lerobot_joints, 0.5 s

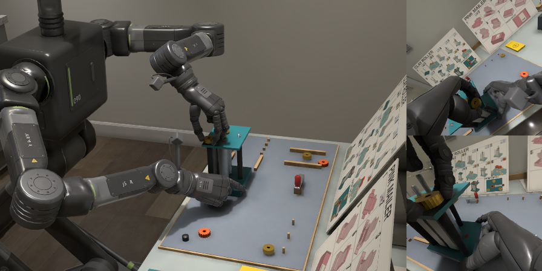R joints 64 49 -87 109 28 -24 105, 490 -47 26, -1 76 -64, 100 1 0, 67, tips 16 -8 124, 16 102 125, 6 45 63, -10 43 56, -22 42 51. L joints 93 14 -82 109 54 -95 85, 456 -42 169, 0 0 -100, -100 9 0, 21, tips 15 -29 125, 24 -65 126, 7 -65 126, -9 -39 64, -22 -39 58. Torso joints 251. Base. Camera 895 -1253 821, -31 84 -45, 94 32 -6
{"right_j1.pos": 64.2, "right_j2.pos": 48.9, "right_j3.pos": -87.1, "right_j4.pos": 108.6, "right_j5.pos": 28.3, "right_j6.pos": -23.7, "right_j7.pos": 105.0, "right_grip.pos": 69, "right_thumb_x.pos": 15.9, "right_thumb_y.pos": -8.1, "right_thumb_z.pos": 124.1, "right_index_x.pos": 15.8, "right_index_y.pos": 101.8, "right_index_z.pos": 124.7, "right_middle_x.pos": 6.2, "right_middle_y.pos": 45.1, "right_middle_z.pos": 62.8, "right_ring_x.pos": -9.8, "right_ring_y.pos": 42.6, "right_ring_z.pos": 55.8, "right_little_x.pos": -21.8, "right_little_y.pos": 42.1, "right_little_z.pos": 50.7, "left_j1.pos": 92.9, "left_j2.pos": 14.2, "left_j3.pos": -81.8, "left_j4.pos": 108.6, "left_j5.pos": 53.8, "left_j6.pos": -95.4, "left_j7.pos": 84.6, "left_grip.pos": 21, "left_thumb_x.pos": 15.0, "left_thumb_y.pos": -29.5, "left_thumb_z.pos": 124.5, "left_index_x.pos": 24.2, "left_index_y.pos": -64.8, "left_index_z.pos": 125.8, "left_middle_x.pos": 6.6, "left_middle_y.pos": -65.4, "left_middle_z.pos": 125.5, "left_ring_x.pos": -9.4, "left_ring_y.pos": -39.5, "left_ring_z.pos": 64.0, "left_little_x.pos": -21.6, "left_little_y.pos": -38.5, "left_little_z.pos": 57.9, "t1.pos": 251.0, "forward.pos": 0.0, "left.pos": 0.0, "turn_left.pos": 0.0}

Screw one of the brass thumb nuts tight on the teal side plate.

{"right_j1.pos": 64.4, "right_j2.pos": 48.9, "right_j3.pos": -87.3, "right_j4.pos": 108.6, "right_j5.pos": 28.6, "right_j6.pos": -23.8, "right_j7.pos": 105.0, "right_grip.pos": 54, "right_thumb_x.pos": 15.2, "right_thumb_y.pos": 18.0, "right_thumb_z.pos": 127.1, "right_index_x.pos": 16.0, "right_index_y.pos": 76.7, "right_index_z.pos": 128.4, "right_middle_x.pos": 6.3, "right_middle_y.pos": 44.3, "right_middle_z.pos": 63.5, "right_ring_x.pos": -10.0, "right_ring_y.pos": 42.9, "right_ring_z.pos": 55.8, "right_little_x.pos": -21.1, "right_little_y.pos": 41.3, "right_little_z.pos": 51.2, "left_j1.pos": 93.7, "left_j2.pos": 17.0, "left_j3.pos": -82.5, "left_j4.pos": 109.9, "left_j5.pos": 55.2, "left_j6.pos": -89.2, "left_j7.pos": 77.0, "left_grip.pos": 3, "left_thumb_x.pos": 16.3, "left_thumb_y.pos": -41.7, "left_thumb_z.pos": 121.1, "left_index_x.pos": 23.3, "left_index_y.pos": -58.6, "left_index_z.pos": 123.9, "left_middle_x.pos": 5.6, "left_middle_y.pos": -59.9, "left_middle_z.pos": 122.8, "left_ring_x.pos": -9.4, "left_ring_y.pos": -39.8, "left_ring_z.pos": 62.6, "left_little_x.pos": -20.7, "left_little_y.pos": -39.6, "left_little_z.pos": 56.3, "t1.pos": 250.5, "forward.pos": 0.1, "left.pos": -0.1, "turn_left.pos": 0.0}
